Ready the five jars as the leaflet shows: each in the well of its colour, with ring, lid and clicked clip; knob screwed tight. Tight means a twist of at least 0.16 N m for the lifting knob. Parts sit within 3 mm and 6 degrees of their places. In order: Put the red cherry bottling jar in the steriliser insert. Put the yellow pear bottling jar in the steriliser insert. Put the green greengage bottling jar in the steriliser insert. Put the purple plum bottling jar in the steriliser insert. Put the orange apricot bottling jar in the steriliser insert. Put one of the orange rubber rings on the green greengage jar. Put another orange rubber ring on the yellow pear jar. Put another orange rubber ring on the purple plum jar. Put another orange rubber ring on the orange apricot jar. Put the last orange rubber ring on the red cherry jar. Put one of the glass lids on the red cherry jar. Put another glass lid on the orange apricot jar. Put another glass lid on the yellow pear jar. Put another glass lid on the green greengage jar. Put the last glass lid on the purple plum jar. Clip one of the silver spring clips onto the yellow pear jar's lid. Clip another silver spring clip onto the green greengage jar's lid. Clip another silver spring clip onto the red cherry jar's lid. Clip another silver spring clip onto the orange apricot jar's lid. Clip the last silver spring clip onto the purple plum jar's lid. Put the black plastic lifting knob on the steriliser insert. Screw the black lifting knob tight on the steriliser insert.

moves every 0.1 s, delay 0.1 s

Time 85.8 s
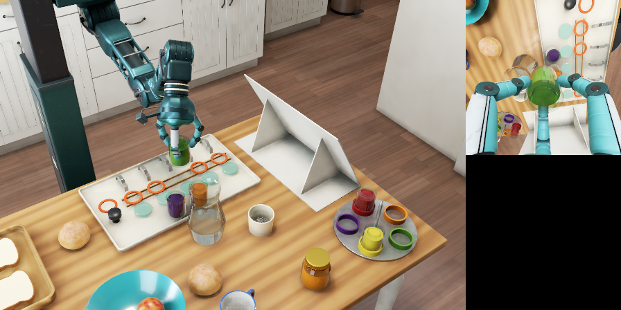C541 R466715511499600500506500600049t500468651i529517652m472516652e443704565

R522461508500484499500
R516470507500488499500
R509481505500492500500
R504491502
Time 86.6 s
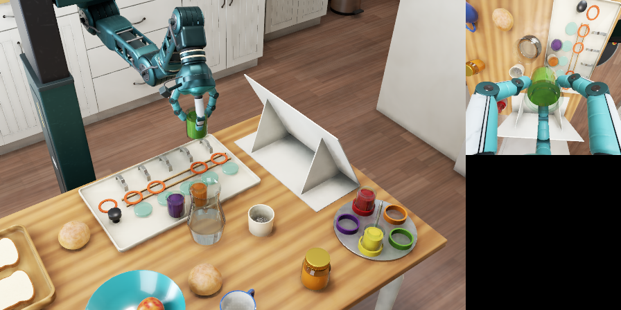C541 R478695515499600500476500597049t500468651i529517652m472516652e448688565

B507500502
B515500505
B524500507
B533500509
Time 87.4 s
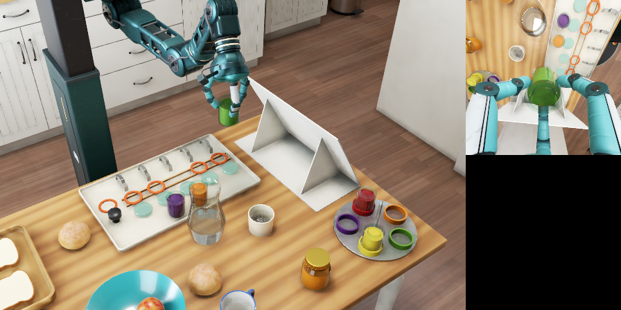C541 R499695529500600500472500596049t500468651i529517652m472516652e467688578

B563501518
B567501519
B570501521
B571501522
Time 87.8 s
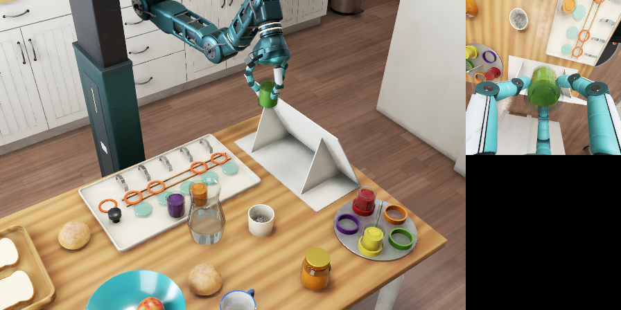C541 R530695553499600500466500594049t500468651i529517652m472516652e491688597

B572502523
B572502523
B571501521
B569501519
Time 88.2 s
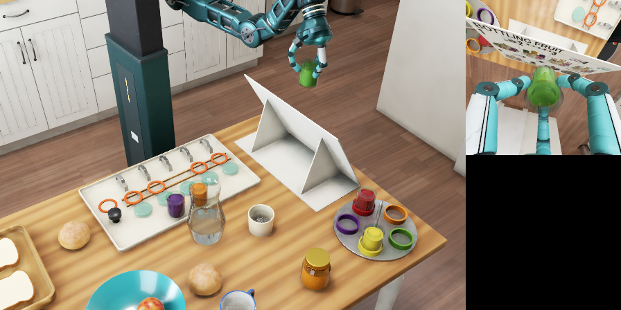C541 R560695580499600500460500592049t500468651i529517652m472516652e519688621

B566501521
B562501520
B558501517
R498498500500500499500 B552501516
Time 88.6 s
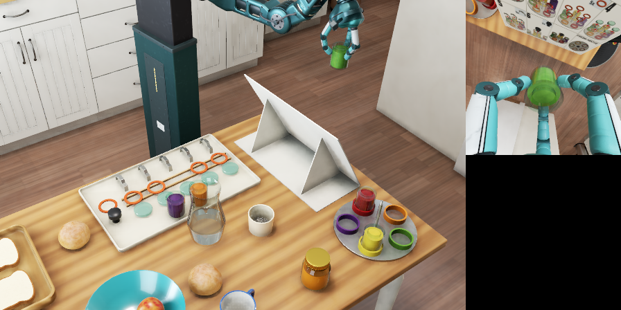C541 R586695605499600500455500589049t500468651i529517652m472516652e543688645

B545501514
R498499499 B538501511
B531500508
B523500506
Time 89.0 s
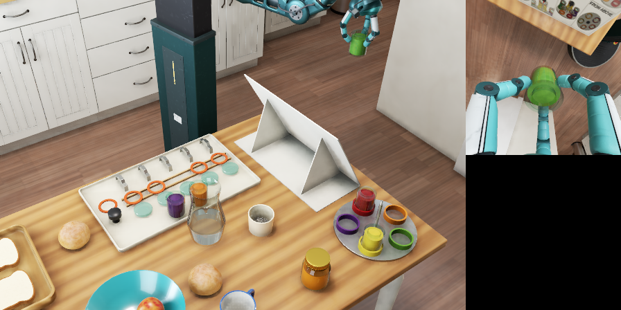C541 R602695624500600500451500587049t500468651i529517652m472516652e558688662

B515500504
hold
B502500499
B503500495
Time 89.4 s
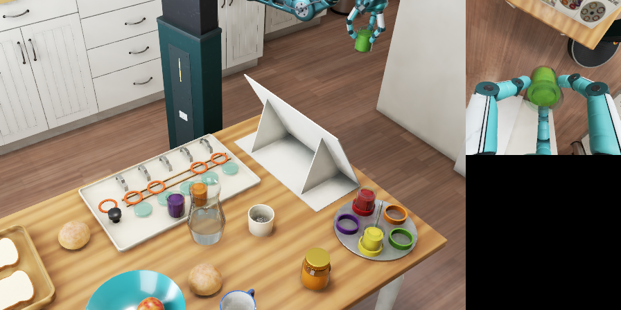C541 R607695629500600500451500587049t500468651i529517652m472516652e564688668

B507500489
B511500483
B514500477
B517500472
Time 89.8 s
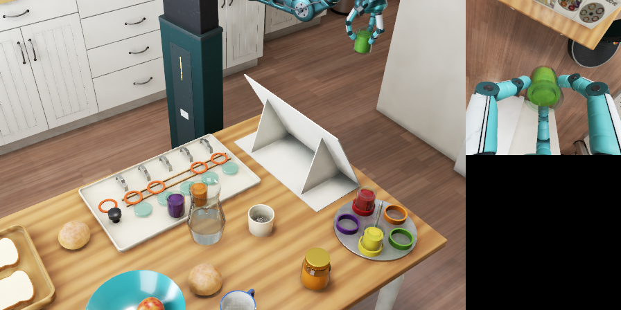C541 R605695626500600500453500588049t500468651i529517652m472516652e564688668

R499499499 B520500467
B523499463
B525499458
Rt500527488m535480479 B528499454
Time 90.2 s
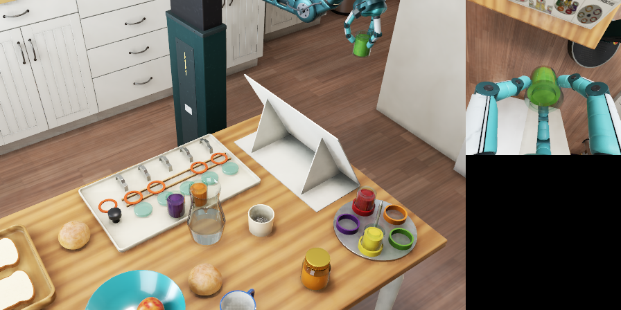C541 R604695621500600500461500592049t500468651i529517652m472516652e567688666

B531499450
B534498445
R500499500 B537498441
B539498438
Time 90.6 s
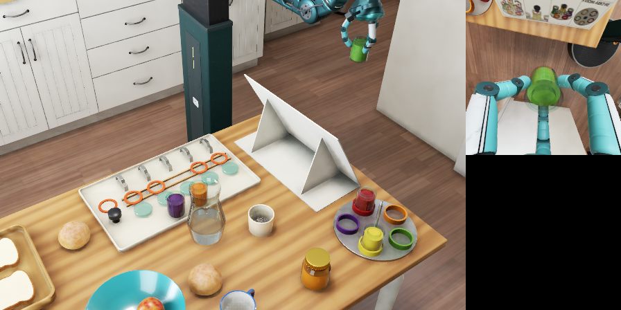C541 R599695611500600500477500597049t500468651i529517652m472516652e570688662

B541498434
B543497430
R499499500 B545497427
B547497425
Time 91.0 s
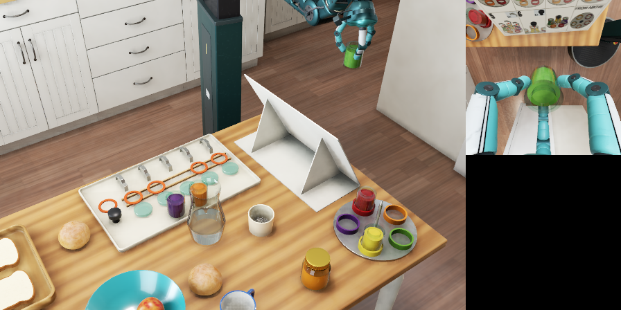C541 R593695603500600500494500600049t500468651i529517652m472516652e573688658

B549496422
B550496419
B551496418
B552496417
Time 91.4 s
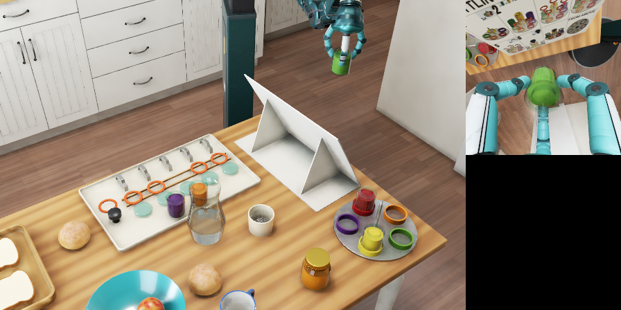C541 R582695593500600500517500598049t500468651i529517652m472516652e575688651

B553495415
B554495414
B555495414
B555495414
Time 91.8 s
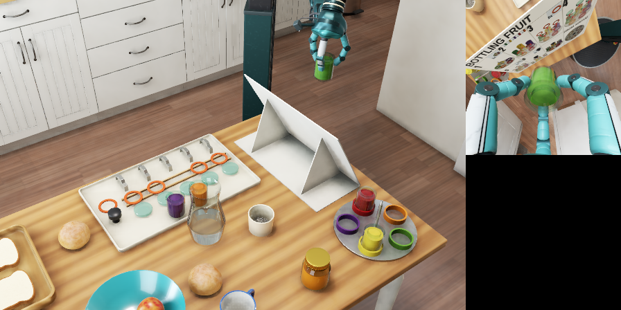C541 R568695586500600500542500591049t500468651i529517652m472516652e576688643

B555495413
B555495414
B555495414
B555495414
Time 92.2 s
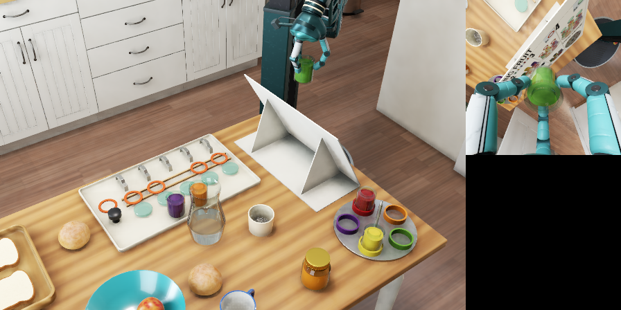C541 R551695581500600500566500575049t500468651i529517652m472516652e576688635

B554495414
B553495416
B553495418
B552495420
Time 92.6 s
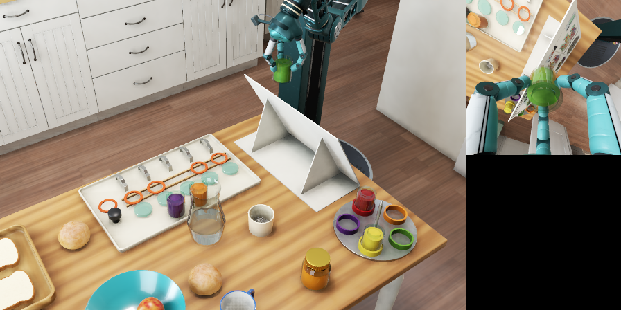C541 R537695582500600500582500558049t500468651i529517652m472516652e573688628

B550495422
B548496424
B547496427
B545496429
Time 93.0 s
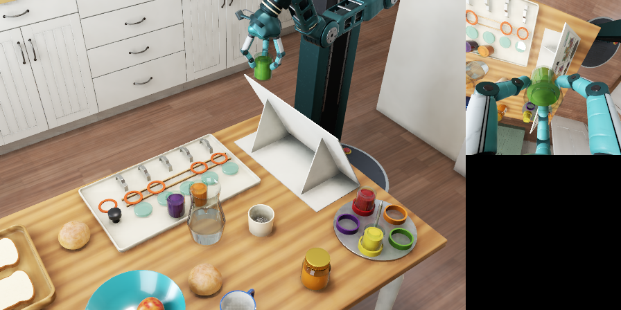C541 R522695586500600500594500534049t500468651i529516652m472516652e569688622

B543496432
B541497437
B539497442
B537497445
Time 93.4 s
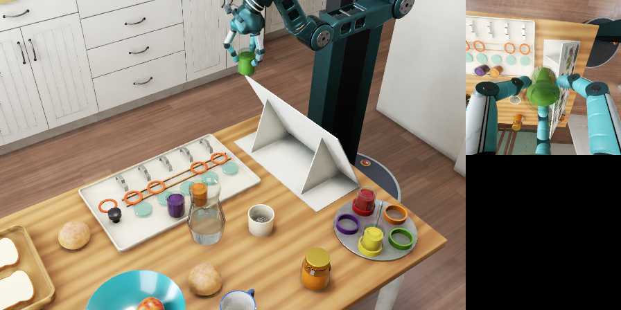C541 R511695592500600500599500516049t500468651i529516652m472516652e563688618

R501499500 B534497449
B532498454
B529498460
R500499500i466479480m535479478 B526498464
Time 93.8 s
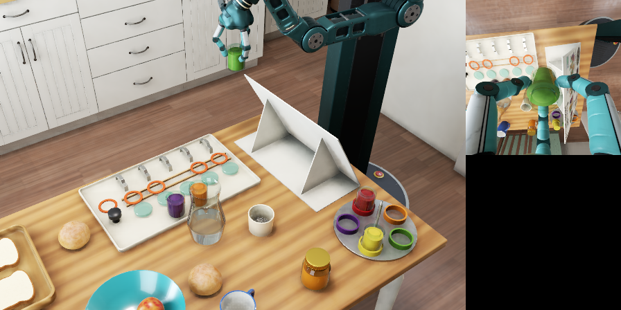C541 R502695599500600500600500497049t500468651i528516651m472516652e559688615

B523499468
B520499473
B517499476
R501499500 B514499480
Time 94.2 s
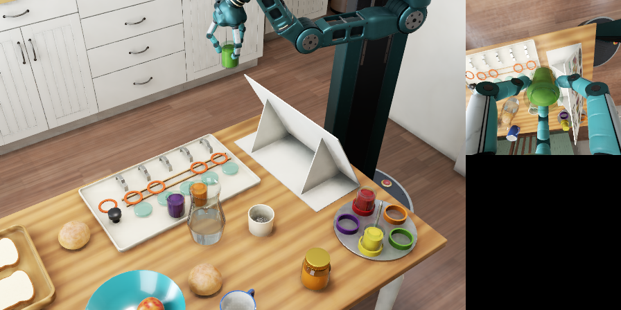C541 R498695604500600500599500487049t500468651i528516652m472516652e556688614

B511499485
R501499500i466479480m534479479 B508499489
Ri466479480m534479479 B505499492
Ri466479480m534479479
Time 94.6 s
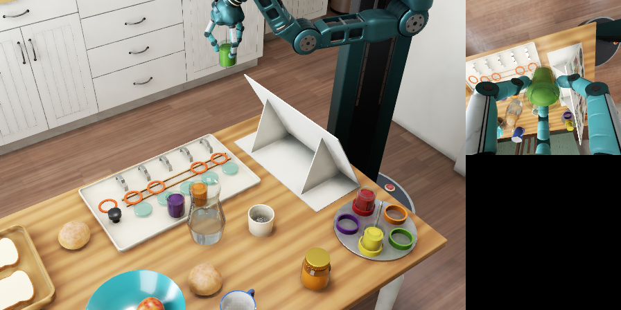C541 R497695605500600500598500483049t500468651i528516652m472516652e554688612

Ri466479480m534479478
Ri466479480m534479478
Ri466479480m534479478
Ri466479480m534479479
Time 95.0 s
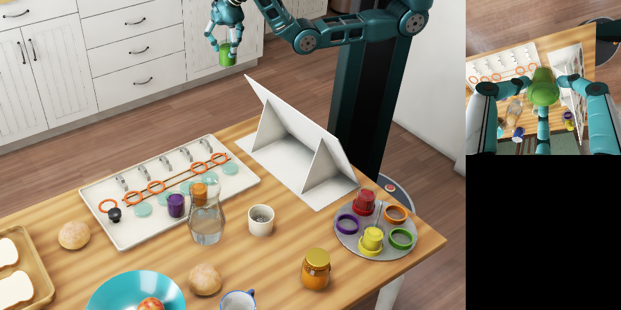C541 R497695605500600500598500483049t500467651i529516652m472516652e554688612

Ri466479480m534479479
Ri466479480m534479479
Ri466479480m534479479
Ri466479480m534479479
Ri466479480m534479479
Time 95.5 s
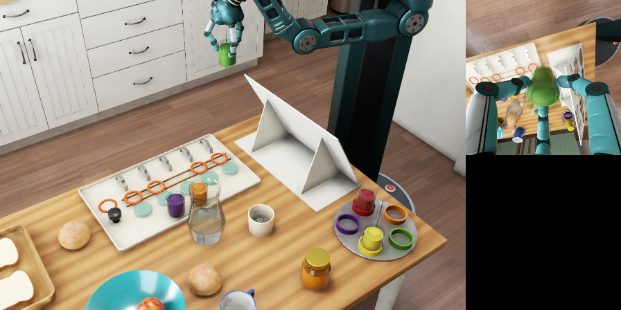C541 R496695606500600500598500482049t500467651i528516652m472516652e554688612

Ri466478480m534479479
R502502494500499500500i466478480m534479479 B500500500
R505506484500497500500i466478480m534478479
R509512471500495500500i467478480m534478479
R512517459500494500500i467478480m534478479
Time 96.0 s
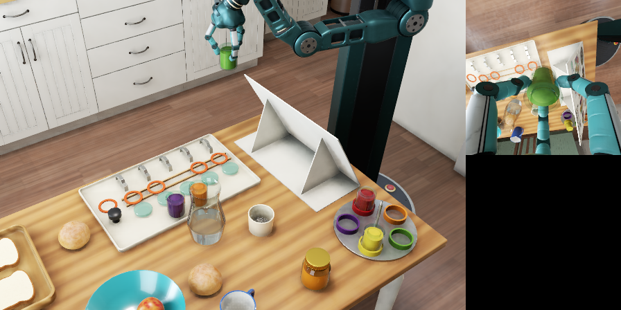C541 R498697601500600500599500485049t500467651i528516652m472516652e555690611

R516520453500493500500i467478480m534478479
R518519452500493500500i467478480m534478479
R521518453500493500500i467478480m534478479
R523518453500492500500i467478480m534478479
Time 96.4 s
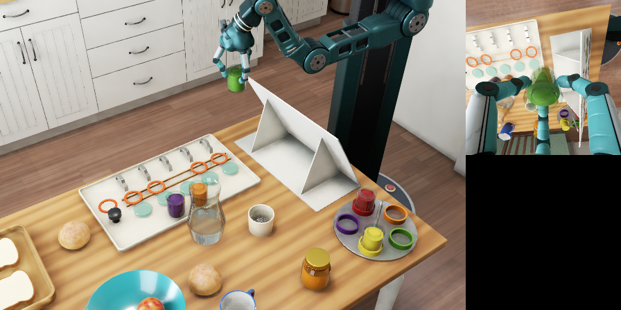C541 R504704584500600500600500494049t500467651i528516652m472516652e560698600

R525517453500492500500i467478480m534478479
R527515454499493500500i467478480m534478479
R529513455499493500500i467478480m534478479
R531512456500493500500i467478480m534478479
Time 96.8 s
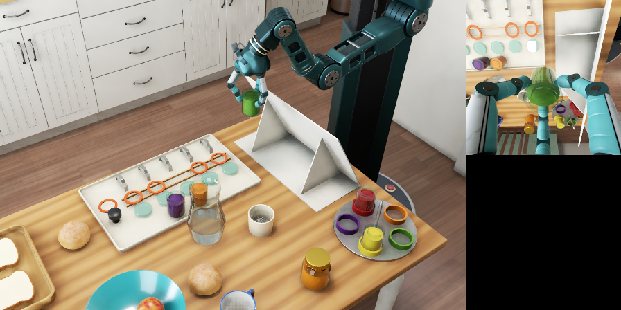C541 R516713562500600500600500506049t500467652i528516652m472516652e568705588

R532511456500494500500i467478480m534478479
R534510457500494500500i467478480m534478479
R535508457500493500500i467478480m534478479
R536507458500493499500i467478480m534478479
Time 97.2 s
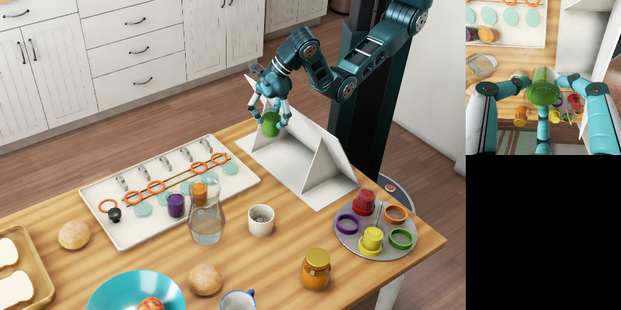C541 R528717546499600500599501514049t500467652i528516652m472516652e578709578

R536506458500494499500i467478480m533478479
R535506458499494500500i467478480m533478478
R535506458499494500500i467478480m533478478
R536506459500494500500i467478480m533478479
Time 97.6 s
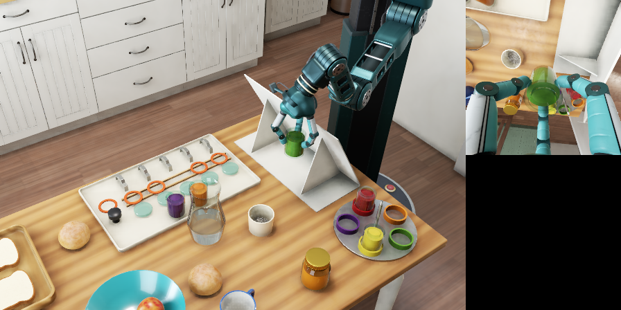C541 R544720528500600500597500524049t500467652i528516652m472516651e589710569

R537506459500493500500i467478480m533478479
R539508461500493500500i467478480m533478479
R541510465499494500500i467477480m533477479
R544512471499495500500i467477480m533477479
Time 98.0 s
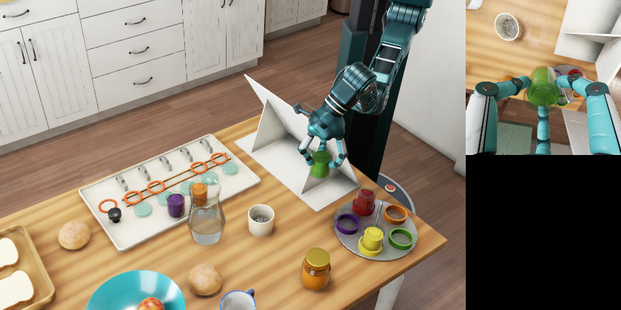C541 R562724509500600500594500534049t500467652i528516652m472516651e600709561

R547516477500495500500i467477480m533477479
R549518481500495500500i467477480m533477479
R549520483500495500500i468477480m533477479
R548521484500495500500i468477480m533477479
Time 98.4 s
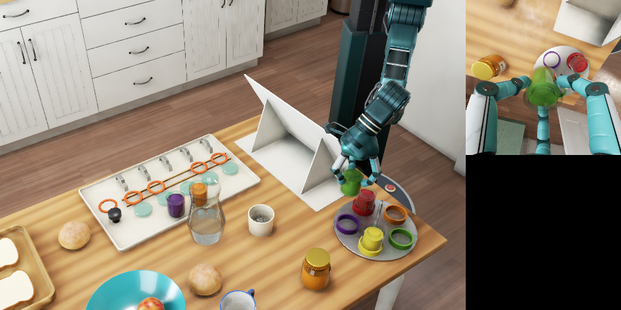C541 R580731500500600500591500540049t500467652i528516652m472516651e612713557

R547523485500495500500i468477480m533477479
R547525485500494500500i468477480m533477479
R545529488500494500500i468477480m533477479
R543532491499495499500i468477480m533477479
